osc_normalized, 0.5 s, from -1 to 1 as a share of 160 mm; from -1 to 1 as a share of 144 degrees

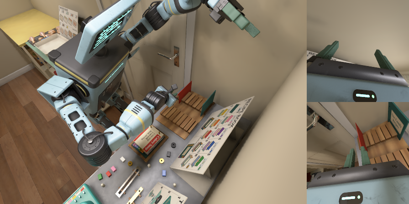R 482 74 161, 10 82 -56, 90 -31 -29, 18. L 734 3 587, 77 -54 -34, -32 -78 54, 110. Base. Camera 711 -472 811, -36 53 -77, 89 44 -12

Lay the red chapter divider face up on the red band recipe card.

[0.059, 0.351, -0.279, -0.014, -0.105, 0.017, 0.67, 0.000, 0.000, 0.000, 0.000, 0.000, 0.000, -1.00, 0.000, 0.000, 0.000]
